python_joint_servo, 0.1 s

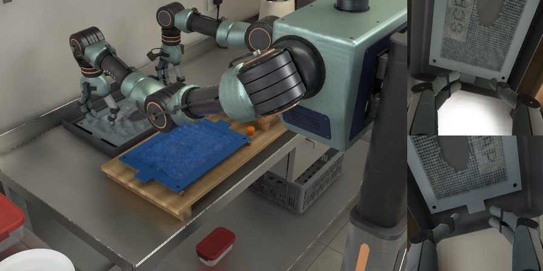R joints 63 -11 32 -2 -94 21, 684 -105 950, 2 6 -100, 98 -19 1, 51, tips 0 -35 145, 12 34 147, -12 33 146. L joints 54 -3 54 1 -107 16, 666 195 972, 2 -5 -100, -97 -22 -1, 52, tips 0 35 145, 12 -34 146, -12 -34 147. Torso joints 752. Base. Camera -363 910 1715, 56 -62 -55, -75 -66 -1
right.servo_j([1.100, -0.199, 0.562, -0.037, -1.639, 0.367])
right.gripper.move(0.051)
right.move_thumb(0.000, -0.035, 0.145)
right.move_index(0.012, 0.034, 0.147)
right.move_middle(-0.012, 0.033, 0.146)
left.servo_j([0.947, -0.058, 0.940, 0.019, -1.859, 0.277])
left.gripper.move(0.052)
left.move_thumb(0.000, 0.035, 0.145)
left.move_index(0.012, -0.034, 0.146)
left.move_middle(-0.012, -0.034, 0.147)
torso.move(0.752)
base.move(0.000, 0.000, 0.000)

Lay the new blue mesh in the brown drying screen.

right.servo_j([1.103, -0.200, 0.606, -0.038, -1.687, 0.367])
right.gripper.move(0.052)
left.servo_j([0.948, -0.058, 0.939, 0.019, -1.858, 0.277])
left.move_middle(-0.012, -0.033, 0.146)
